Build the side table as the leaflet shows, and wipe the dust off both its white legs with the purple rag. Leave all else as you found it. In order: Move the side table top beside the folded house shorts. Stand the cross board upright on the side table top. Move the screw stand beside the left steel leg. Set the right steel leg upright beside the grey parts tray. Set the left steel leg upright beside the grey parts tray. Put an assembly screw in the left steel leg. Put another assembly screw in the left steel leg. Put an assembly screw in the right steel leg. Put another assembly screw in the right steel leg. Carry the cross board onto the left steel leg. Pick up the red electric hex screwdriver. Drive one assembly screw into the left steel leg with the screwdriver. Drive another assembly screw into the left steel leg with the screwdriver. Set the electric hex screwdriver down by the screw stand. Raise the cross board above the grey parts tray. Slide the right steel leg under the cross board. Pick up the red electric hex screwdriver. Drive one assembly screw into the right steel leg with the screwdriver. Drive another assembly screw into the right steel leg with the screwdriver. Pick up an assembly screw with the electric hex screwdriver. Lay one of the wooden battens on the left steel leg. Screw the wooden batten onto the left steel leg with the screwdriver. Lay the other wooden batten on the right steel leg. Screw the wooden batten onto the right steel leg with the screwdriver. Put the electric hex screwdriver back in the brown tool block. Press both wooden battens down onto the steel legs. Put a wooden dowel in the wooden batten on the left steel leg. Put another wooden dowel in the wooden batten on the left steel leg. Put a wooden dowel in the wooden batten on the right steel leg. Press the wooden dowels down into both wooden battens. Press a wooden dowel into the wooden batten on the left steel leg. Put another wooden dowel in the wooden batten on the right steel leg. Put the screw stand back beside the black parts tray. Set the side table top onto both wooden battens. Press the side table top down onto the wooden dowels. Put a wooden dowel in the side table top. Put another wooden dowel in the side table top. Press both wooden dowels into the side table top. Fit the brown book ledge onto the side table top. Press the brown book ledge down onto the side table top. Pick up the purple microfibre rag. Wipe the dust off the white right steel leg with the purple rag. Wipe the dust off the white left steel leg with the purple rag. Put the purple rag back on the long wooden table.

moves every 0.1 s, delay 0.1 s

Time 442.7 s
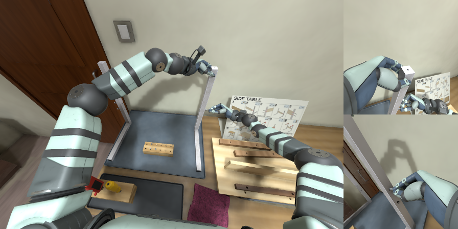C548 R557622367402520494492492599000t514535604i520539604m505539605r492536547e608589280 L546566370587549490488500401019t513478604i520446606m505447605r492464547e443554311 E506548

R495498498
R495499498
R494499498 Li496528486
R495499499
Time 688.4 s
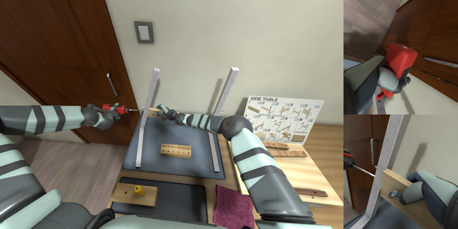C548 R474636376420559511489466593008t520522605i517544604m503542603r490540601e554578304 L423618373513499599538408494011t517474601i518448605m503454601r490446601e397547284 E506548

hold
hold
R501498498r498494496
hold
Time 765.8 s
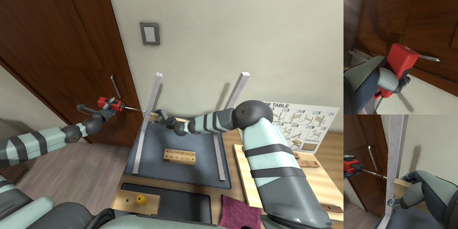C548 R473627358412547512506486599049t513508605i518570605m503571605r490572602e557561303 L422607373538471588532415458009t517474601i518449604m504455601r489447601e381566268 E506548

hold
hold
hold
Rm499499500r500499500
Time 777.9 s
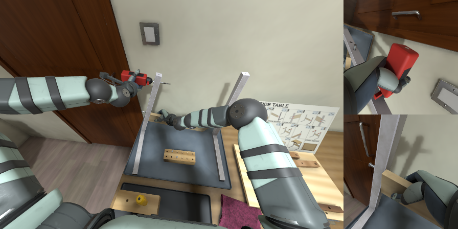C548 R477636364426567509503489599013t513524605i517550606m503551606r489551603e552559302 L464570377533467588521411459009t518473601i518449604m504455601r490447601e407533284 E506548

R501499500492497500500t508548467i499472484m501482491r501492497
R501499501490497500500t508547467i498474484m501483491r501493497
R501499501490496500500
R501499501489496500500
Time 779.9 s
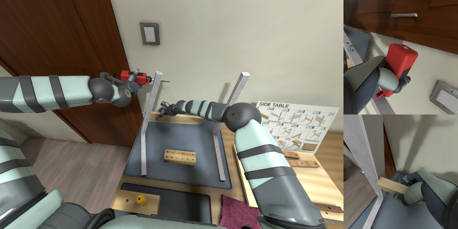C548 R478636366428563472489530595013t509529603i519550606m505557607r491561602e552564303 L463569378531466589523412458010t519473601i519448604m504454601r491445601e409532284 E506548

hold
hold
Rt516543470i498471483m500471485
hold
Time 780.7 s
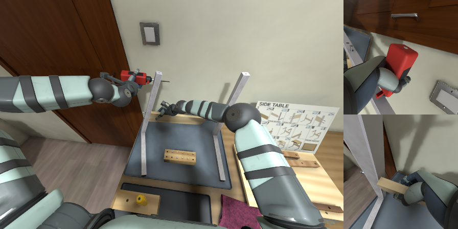C548 R478635366427562471488530595013t509528603i518550605m504557607r490561602e552564303 L463569378531466589523412458010t518473601i519448604m504454601r491445601e409532285 E506548

hold
hold
hold
hold
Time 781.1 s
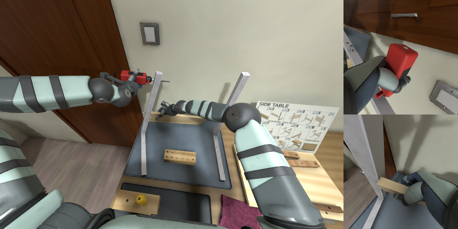C548 R478635366427562471488530595013t509528603i518550605m504557607r490561602e552564303 L463569378531466589523412458010t518473601i519448604m504454601r491445601e409532285 E506548

hold
hold
hold
hold
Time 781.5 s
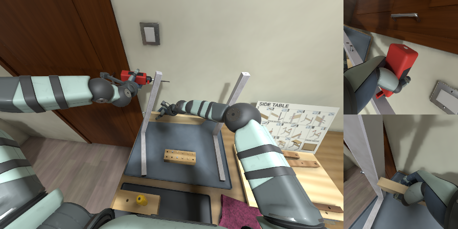C548 R478635366427562471488530595013t509528603i518550605m504557607r490561602e552564303 L463569378531466589523412458010t518473601i519448604m504454601r491445601e409532285 E506548

hold
Rt517543470i499471484r499488496
hold
hold
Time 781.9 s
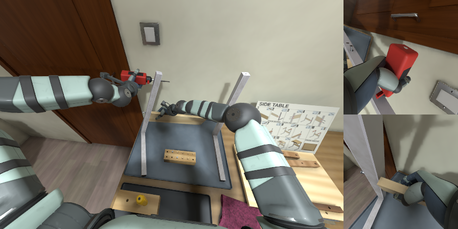C548 R478635366427562471488530595013t509528603i518550606m504557607r490561602e552564303 L463569378531466589523412458010t518473601i519448604m504454601r491445601e409532285 E506548

hold
Rr499489497
L505499495
R504502501492497499500 L508499495498504499500 B500500502
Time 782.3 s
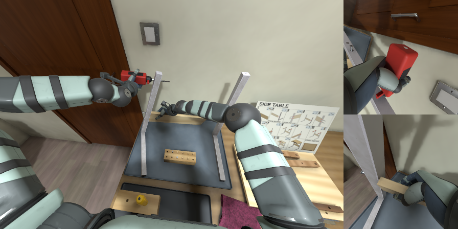C548 R478635366427562471488530595013t509528603i517550606m504557607r490561602e552564303 L463569378531466589523412458010t518473601i519448604m504454601r491445601e409532285 E506548

R509502501492498499500 L513499496498505499500 B500501506
R515502502492499499500 L519499498498506499500 B500502510
R520502502492500499500 L524498498498507499500 B500503514
R524502502492501499500 L528498498499507499500 B500504517
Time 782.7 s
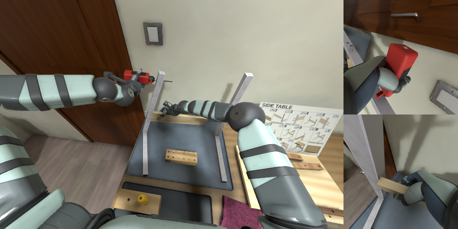C548 R481635367427562473490530595013t509528603i517550605m504557607r490561602e555563303 L467570379533466588521412458010t519473601i519448604m504454601r491445601e412532286 E506548

R526502502492501499500 L530498498499507499500 B500504519
R527502502492500499500 L531499498498508499500 B500504520
R527502501492500499500 L531499498498508500500 B500504520
R526502501491501499500 L530499498498508499500 B500504519
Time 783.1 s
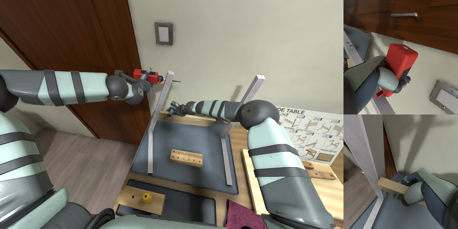C548 R493635368425562478497529596013t509528603i517550605m504557607r489560602e562560303 L480569380539466586519412457010t518473601i519448604m504454601r491445601e420530291 E506548

R524502500491500500500 L527499497498507499500 B499503518
R521502499492499500500 L524499496499507499500 B499502515
R516502498492498499500t517544469i499473485r500490497 L520498495 B500502512
R511502499491498499500 L514498494498505500500 B500502508
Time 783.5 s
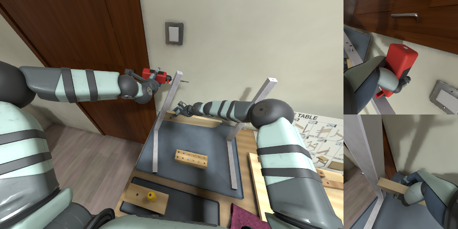C548 R501635368424562482501529596013t509528603i517550605m504557607r489560602e568558301 L488569381542465584517412455010t518473601i519448604m504454601r491445601e425530294 E506548

L508499494498505500500
hold
L504499494
hold
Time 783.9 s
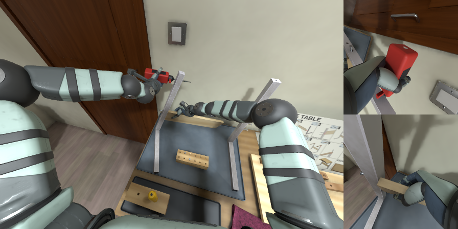C548 R502635368424562482502530595013t509528603i518549605m504557607r489561602e568558301 L489569381543466584517412455010t518473601i519448604m504454601r491445601e426530294 E506548

R501502498
hold
hold
R501499498500500500500 L501498498500500500500
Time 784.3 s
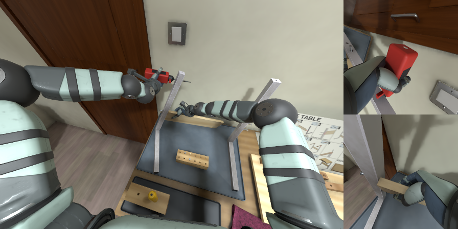C548 R502635368424562482502530595013t509528603i518550605m504557607r489561602e569558301 L489569381543466584517412455010t518473601i519448604m504454601r491445601e426530294 E506548

hold
hold
hold
R500499500493498500500
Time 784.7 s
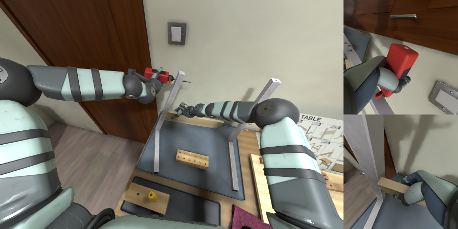C548 R502635368423562485503526596012t509527603i518549605m503556607r489559601e569558301 L489569381541465584518413455010t518473601i519448604m504454601r491446601e426530294 E506548

R500499500491497500500 L501499497
R500499501490497499500
R500499501490497499500
R501499500489496500500
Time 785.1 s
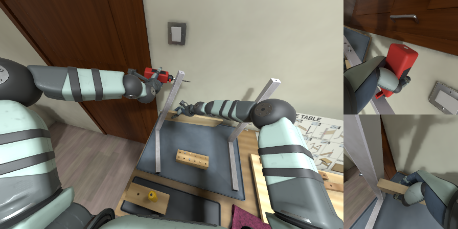C548 R502635369424562480501532595012t508527603i518548605m504556607r490561601e568559301 L489569382541465584518413455010t518473601i519448604m504454601r491446601e427530294 E506548

R501499500488496500500
hold
hold
R501499499492497499500
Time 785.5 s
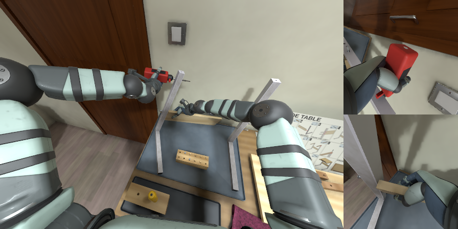C548 R502635369424561478500535594012t507527603i518548605m504557607r490561601e567560301 L489569382540465584519413455010t518473601i519448604m504454601r491445601e427530294 E506548

hold
Rt519545468r499490498
hold
hold
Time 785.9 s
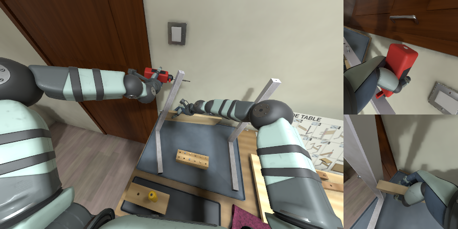C548 R502635369424561478500534594012t507527603i518548605m504557607r490561601e567560301 L489569382540465584519413455010t518473601i519448604m504454601r491445601e427530294 E506548

hold
Lt502466483i496534482
hold
R501499499492497499500
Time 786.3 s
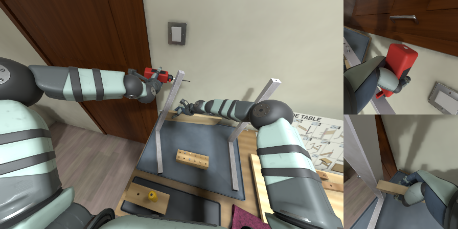C548 R502635369424561478500535594012t507527603i518548605m504557607r490561602e567560301 L489569382540465584519413455009t518473601i519449604m504454601r491445601e427530294 E506548

R501499500493497499500 L503499496
R501499499496497499500 L503499497
R501499499499497498500 L503499498
R501499499502497498500 L502499499
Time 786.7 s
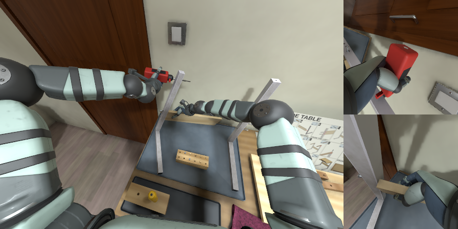C548 R502635369424562480499531595012t508527603i518548605m504556607r489560602e568559301 L489569383541465584518413455009t518473601i519450603m504454601r491446601e427530294 E506548

R501498499505498499500 L502499499
R501498498507499499500 L501499499
R500498498508499498500 L501499499
R500497498509500499500m502475485r500492498 L501499500
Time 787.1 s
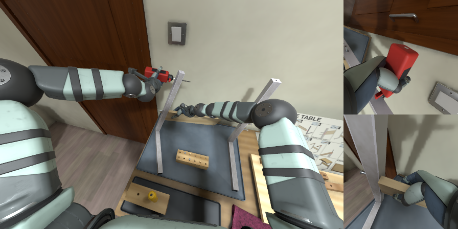C548 R502636369426565487498518598011t510527603i518548605m503553607r489557601e568558301 L489569383542465584517412455009t518473601i518450603m504454601r490446601e426531294 E506548

R500497498510500499500 L500499500
R500497498510501499500 L500499501
R500497498510501499500i499473484r501494499 L499498501
R500497498508500500500 L499498501
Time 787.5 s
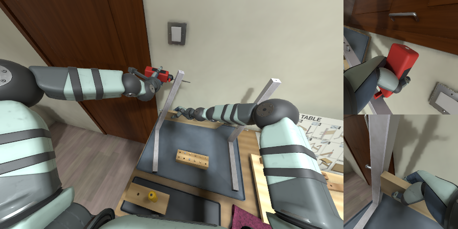C548 R502636368426567496498503600010t515527604i518549605m503551606r488553600e569558300 L489570384542466584517412455009t518473601i518450603m504454601r490447601e426531294 E506548

R500496498504500500500 L500497501
R501496498502501500500 L501498500
Rt509545468i500471483m502480488r500497500
hold
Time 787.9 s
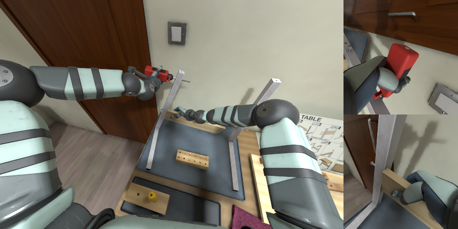C548 R502636368426568501498496600009t518527604i517549605m503549605r489549600e570559300 L489569385543466584517412455009t517473601i518450603m504454601r490447601e426531294 E506548

hold
Rm502480487r501497499
hold
hold
